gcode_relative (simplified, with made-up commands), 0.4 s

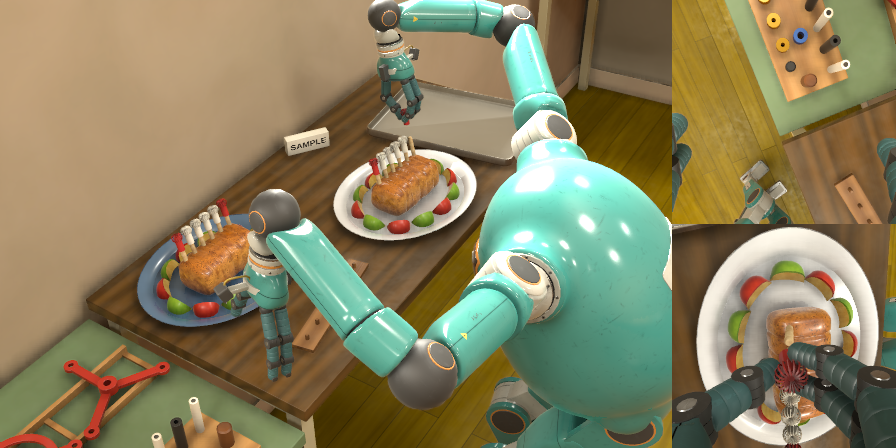R 416 -363 1028, -19 7 -98, -92 34 20, 4, tips 0 -10 145, 12 11 146, -12 10 147. L 438 450 1090, 18 11 -98, 75 -66 7, 126, tips 0 75 145, 12 -74 147, -12 -74 147. Base. Camera -31 1316 2048, 28 -74 -61, -95 -31 -6

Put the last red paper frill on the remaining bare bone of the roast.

T1 G91 G1 X-2.3 Y0.9 Z-18.8 A0.0 B0.1 C-1.3 S0.0
